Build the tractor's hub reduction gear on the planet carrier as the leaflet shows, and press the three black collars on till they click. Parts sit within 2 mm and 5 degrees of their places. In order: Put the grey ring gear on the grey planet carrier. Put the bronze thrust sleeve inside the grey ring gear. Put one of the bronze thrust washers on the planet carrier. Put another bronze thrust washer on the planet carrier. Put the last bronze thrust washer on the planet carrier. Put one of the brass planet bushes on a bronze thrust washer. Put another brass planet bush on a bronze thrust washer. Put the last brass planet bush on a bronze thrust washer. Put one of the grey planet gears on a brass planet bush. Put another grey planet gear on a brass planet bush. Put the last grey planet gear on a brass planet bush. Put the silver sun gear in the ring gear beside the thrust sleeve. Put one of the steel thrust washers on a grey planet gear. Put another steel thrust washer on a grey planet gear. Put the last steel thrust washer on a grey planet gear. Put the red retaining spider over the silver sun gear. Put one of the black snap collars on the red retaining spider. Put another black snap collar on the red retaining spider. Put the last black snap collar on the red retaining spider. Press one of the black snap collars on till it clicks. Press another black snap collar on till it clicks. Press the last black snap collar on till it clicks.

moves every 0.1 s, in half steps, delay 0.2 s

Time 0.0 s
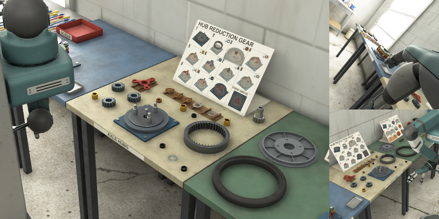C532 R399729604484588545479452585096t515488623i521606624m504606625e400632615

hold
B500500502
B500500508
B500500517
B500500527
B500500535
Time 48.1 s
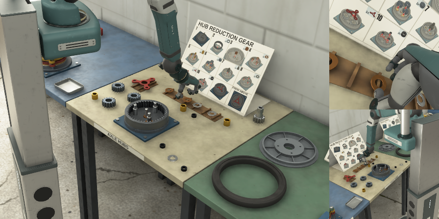C532 R536757699493599511585500553028t516517607i516577607m506544574e497621656

R502530498
R502520498
hold
R500504500
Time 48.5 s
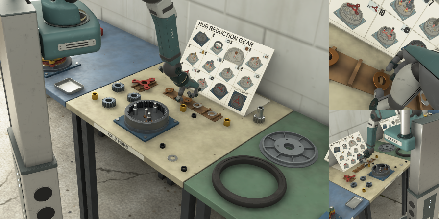C532 R537760698493599511585500553028t516517607i516577607m506544574e496626656

R500504500
hold
Rt500505500i500495501
hold
Rt501505500i501495500
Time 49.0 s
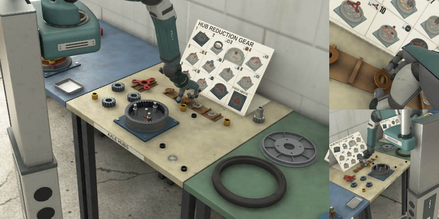C532 R537762698493599511585500552028t516517607i516576607m506544574e496627655

Ri501495500
Ri501495500
Rt500502500i500495500
Rt500498500i500499500
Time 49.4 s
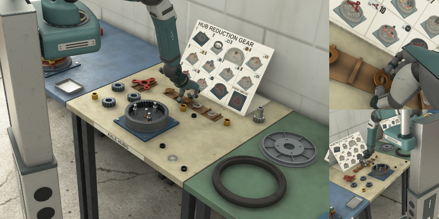C532 R537762698493599511585500552020t517522606i517570608m506544574e496627655

Rt500501500i500498499m500500499
Rt500502499i500497498m500500497
R498496500t500504499i500496499
R498488498m500500497
R495474493502502500500i501495499m500500497
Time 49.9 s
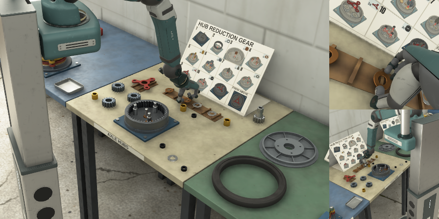C532 R537762698493599511585500552020t517522606i517569608m506544573e496627655

R486466486m500500497
R467462465502504502500t500502499m500500497
R447462446502506502500
R434462434504508503500m500500497
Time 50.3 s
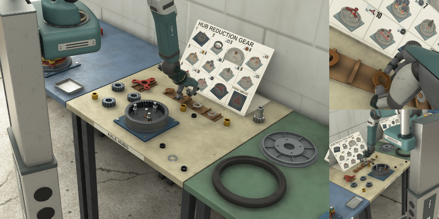C532 R535757696493599512586500552019t517523607i517569608m506544569e497622656

R429466429504508503500
R427468427504508503500
R429470427504510503500
R429468427506510503500
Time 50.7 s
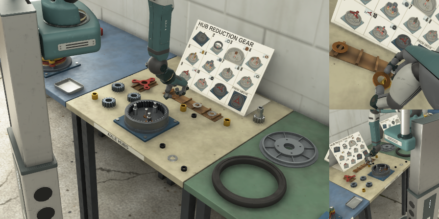C532 R523750685492599515588500548019t517522607i517569608m506544566e499611656

R431470428504510503500
R442482439504508503500
R456496455502506502500
R475502476
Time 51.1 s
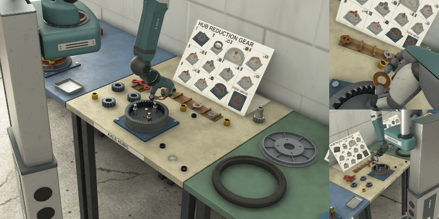C532 R507743669492598519591499541019t517522607i517569608m506544565e500606655

hold
hold
hold
R500504500504504503500
R500508500506510503500
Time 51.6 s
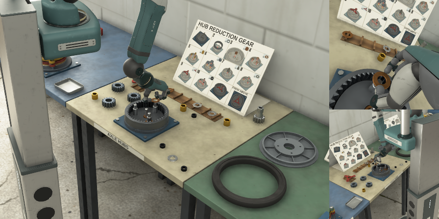C532 R503743664492598520592500539019t517522607i517569608m506544565e501607654

R500512498508510503500
R500514498508510503500
R498522498
R498528500
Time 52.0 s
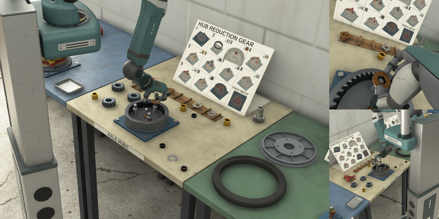C532 R503744664491597524594500534019t517522607i517569608m506544565e501609654

R498522500
R500512500
R502506500
R502504500
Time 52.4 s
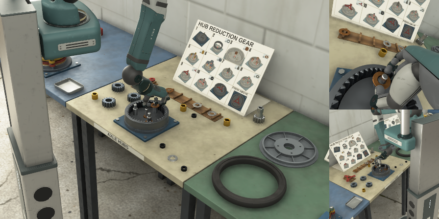C532 R502749665491596526595500532019t517522607i517569608m506544565e500614654

R502502500
R502502500
R502504500
hold
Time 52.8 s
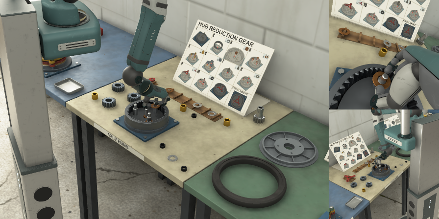C532 R503750665491596526595500532019t517522607i517569608m506544565e500615654

R500502500
hold
hold
Rt499501499i500497499
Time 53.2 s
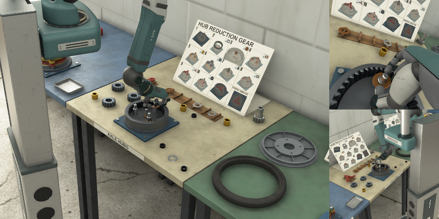C532 R503750665491596526595500532019t517522607i517569608m506544565e500615654

Rt501500500i500499500
Rt500498500i500502500
Rt500495500i500505500
Rt498493500i499509499m500500502
Rt499496500i499506499m500500505
Rm500500506
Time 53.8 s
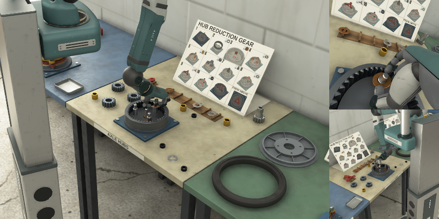C532 R503750665491596525595500532022t517521607i517571608m506544565e500615654

Rm500500506
Rm500500504
hold
hold
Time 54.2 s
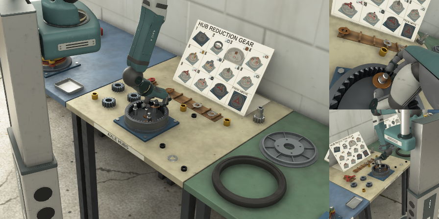C532 R503750665491596526595500532029t516516607i516577607m506544571e500616654

R500478498m500500501
R500458500
R500446500
R498450500
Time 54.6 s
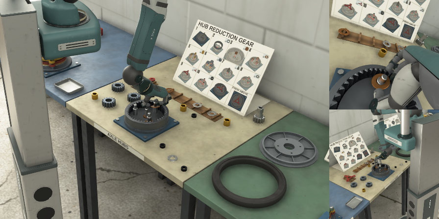C532 R503749665491596525595500532029t516516607i516577607m506544574e501614654

R500466500
hold
hold
hold
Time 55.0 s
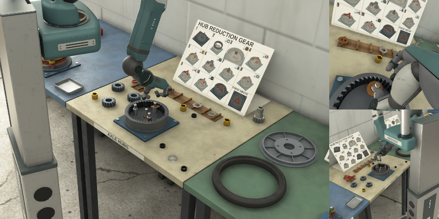C532 R503739665491596526595500532029t516516607i516577607m506544574e501605654

Rt504502501i500503502m500500501
Rt527516504i500519507m499499515
Rt546536497i502540505m498529545
Rt548555482i505556491m497581544
Rt526564469i508542488m499602516
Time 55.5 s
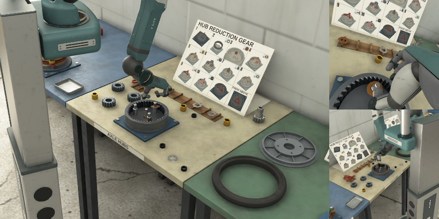C532 R503739665491596526595500532028t523519609i516582611m506543578e501605654

Rt497557468i509526485m500580488
Rt486537477i506510491
Rt489515491i502501499m500509493
Rt495496505i495479518m500480512
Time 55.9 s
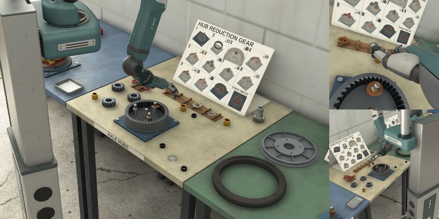C532 R503739665491596526595500532036t572587583i523638603m504638615e501605654

Rt493479514i491444530m500432515
Rt483465514i492419523m501403483
Rt470455503i496432510m502421455
Rt470461494m502461452
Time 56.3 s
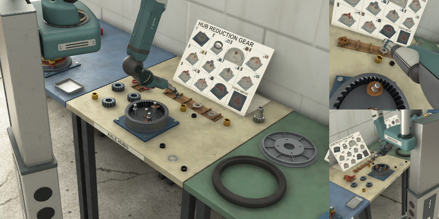C532 R503739665491596526595500532011t558596581i521621617m504623622e501605654

Rt479475493i501485497
Rt489488496i500495499
Rt496495499m500500498
R501496496498498500500t497497499i500495499
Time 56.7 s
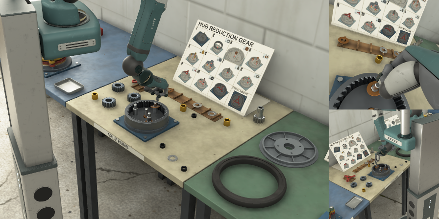C532 R503739665491596526595500532000t526550583i517555626m506544576e501605654

R501486490494494497500
R504488486489490494500t499499499
R506502483487486494500
R506520485487486494500
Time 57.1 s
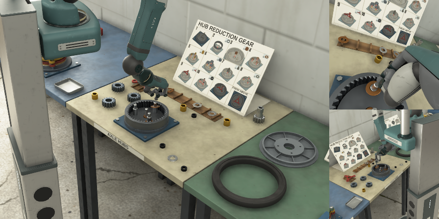C532 R503738664491597524594500534000t521545581i517549625m506543574e501603654

R503534490
R501536494496496499500
R500526498
R500514498
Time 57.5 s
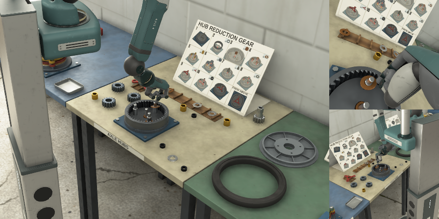C532 R504741661493599515591500542000t521544580i517548625m506543574e502605652

R500508498
R500506498
R502506498
R502506498
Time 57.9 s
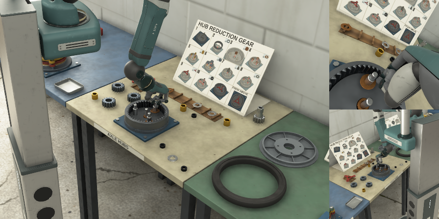C532 R504745660493599514591500542000t521544580i517548625m506543574e503609652

R500504498
R500492498
R500474498
R500462500
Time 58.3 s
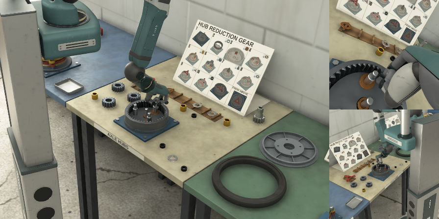C532 R504746660493599514591500542000t521544580i517548625m506543574e503610652

R500456500500500500500
R500464500
R500480500
hold
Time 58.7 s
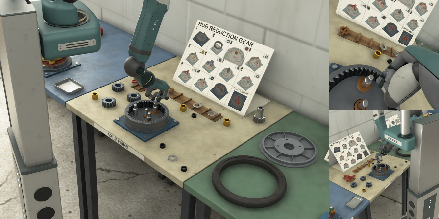C532 R504740660493599514591500542000t521544580i517548625m506543574e503603652

hold
hold
Rt500500502i500503501
Rt499498518i498517504
Rt497481538i498537504
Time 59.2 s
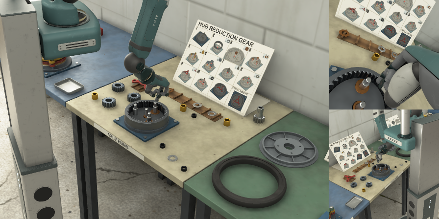C532 R504737660493599514591500542000t521544580i517548625m506543574e503601652

Rt495458541i498549499
Rt495447525i500541495
Rt497460508
hold
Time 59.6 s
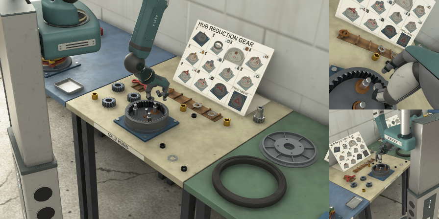C532 R504737660493599514591500542032t517519622i515589628m506544574e503601652

Rt500492498
Ri500501500
hold
hold
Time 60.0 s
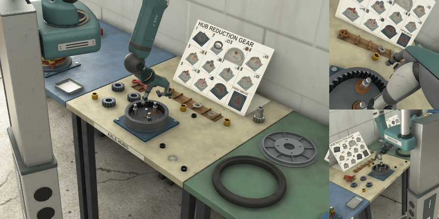C532 R504737660493599514591500542070t515489623i515605623m506544574e503601652

hold
R507500525500494500500t500506502i500494502
R513504554498484498500t500516501i500482498
R518516585494476497500t500516499
R522528602494474497500i500487493
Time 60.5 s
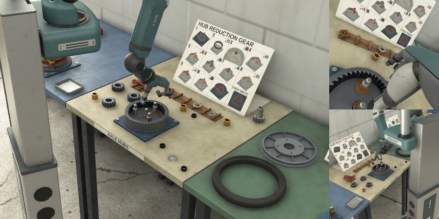C532 R505737661493599514590500543070t515488623i515604624m506544574e502600652

R523534610495474495500t500508493i501488484
R523536612495474495500t501511486
R522536614495474495500t501510485i500497492
R523536612495476495500t500504491i500499497
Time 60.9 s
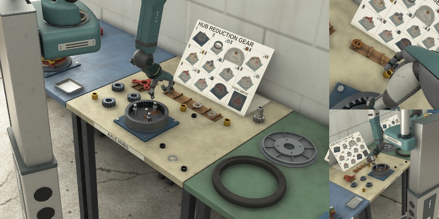C532 R509741678493599510583500556045t515505623i515585620m506544574e496602660

R523534612497478495500t499499499i500500499
R521534608497480495500t499501501i500497498m500500498
R517536591497482495500t500503498i500499500m500500499
R512536570499486496500t500503499i500498500
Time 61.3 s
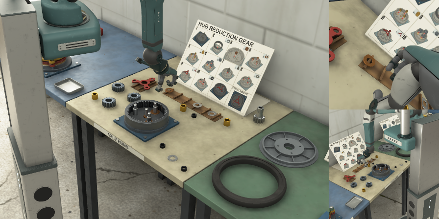C532 R514750703495600504570501571031t516514609i516577608m506544574e489611666

R507524539t500503499i500497500m500500497
Rt500499500i500499500m500500501
Rt500500498i500502500
hold
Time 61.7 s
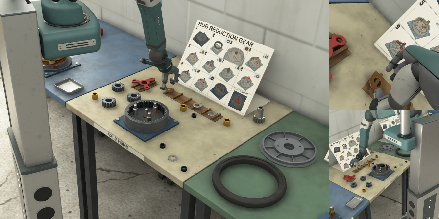C532 R517757718498600501563501578027t516517608i516575607m506544573e485622668

R500502500500500500500
R500514498
R501528496
R501528496
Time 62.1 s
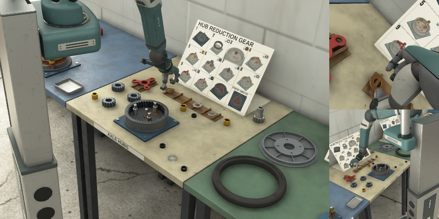C532 R517757718498600502563500578028t516517607i516577607m506544574e485622668

R500520500
R500510500
hold
hold
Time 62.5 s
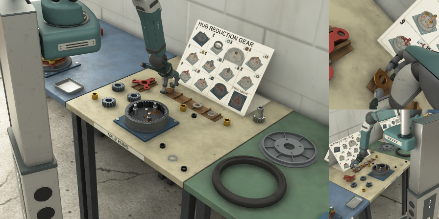C532 R518762718498600501563500578028t516517607i516577607m506544574e484627667

Rt501505500i500495501
hold
hold
Ri500495500
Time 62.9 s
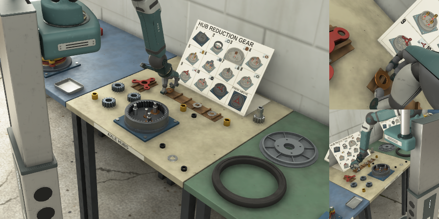C532 R518762718498600502563500578025t516519606i516575607m506544574e484627667

Rt500501500i500495500
Rt500501500
Rt499497500i500498500
Rt500499500m500500499
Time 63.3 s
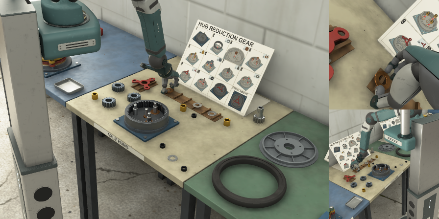C532 R518762718498600502563500578019t517522606i517570607m506544574e484627667

Rt500501499i500497499m500500497
R500494498t500503499i500496499
R499486496m500500497
R492476485t500503499i501496499m500500497
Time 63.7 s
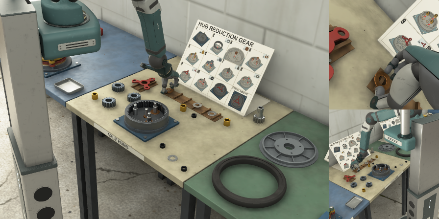C532 R517762718498600501563500578020t517521606i517569607m506544572e484627667

R480474467500502500500m500500497
R466472439502504502500m500500497
R453472419502506502500m500500497
R447470406502506502500
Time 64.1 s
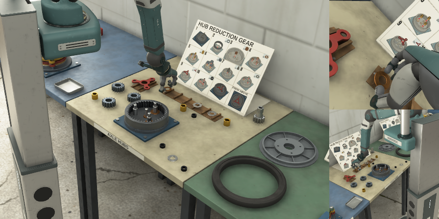C532 R515758713498600502564500577019t517522607i517570608m506544569e485622668

R445470403502508502500m500500497
R445470403502508502500
R445472403500508502500
R445472401500508502500
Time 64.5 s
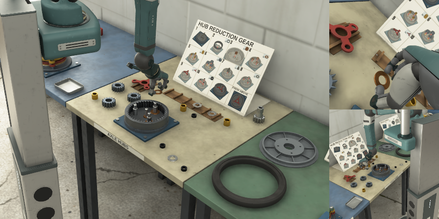C532 R504751694497600504568499574019t517522607i517570608m506544566e487612667

R445472401502510502500
R445470403502510502500
R447474406500510502500
R455484421500510502500
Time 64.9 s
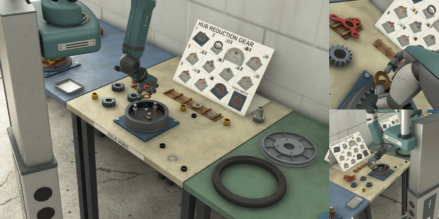C532 R492745674496600505572500569019t517522607i517570608m506544565e490607665

R464496438500508502500
R481502465
hold
hold
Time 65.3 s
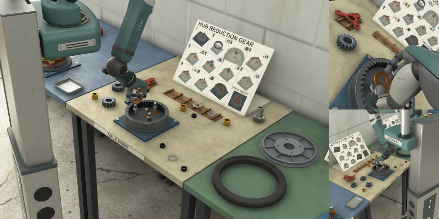C532 R483742660495600506576500565019t517522607i517570608m506544565e493610663

hold
R498514500
R496526499
R496532499
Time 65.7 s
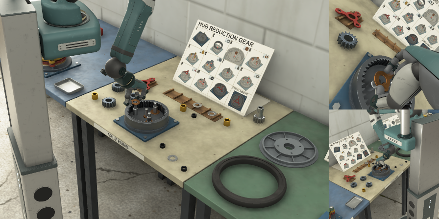C532 R483743659495600506576500565019t517522607i517570608m506544565e493611662

R498526500
R500518500
R502510500
R502506502
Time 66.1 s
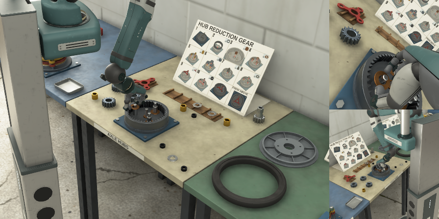C532 R483748659495600506576501565019t517522607i517570608m506544565e492616662

hold
R502502502
R502504502
hold
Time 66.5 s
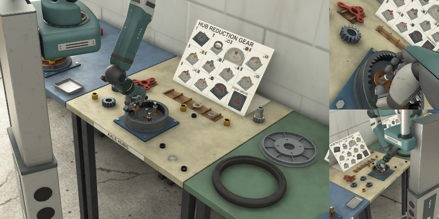C532 R483749659495600506576500565019t517522607i517570608m506544565e492617662

R498502498
hold
R500502500500500500500
R500500500
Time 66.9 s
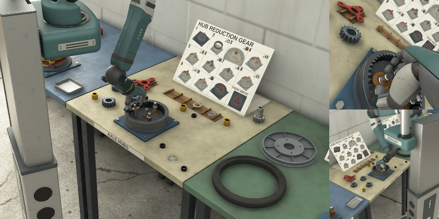C532 R483750659495600506576500565019t517523606i517570608m506544565e492618662

hold
Rt499501500m500501500
Rt499500500i500499500m500501500
Rt500499500i500501500m500499500
